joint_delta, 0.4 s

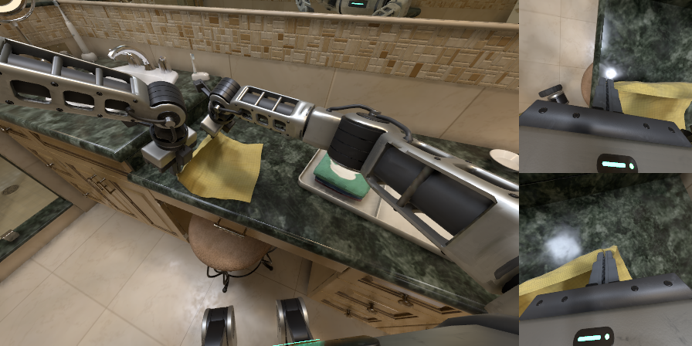R joints 76 -1 -77 56 -128 57 3, 637 88 92, 55 31 -77, 75 -60 29, 2. L joints 114 27 -128 104 -91 73 129, 467 182 89, 19 29 -94, 83 -55 0, 2. Torso joints 321. Base. Head -6 48. Camera 118 -8 437, 67 -7 -74, -10 -99 0

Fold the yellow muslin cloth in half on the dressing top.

R503499506488517500478502 L501496503498505504505502 B500500500
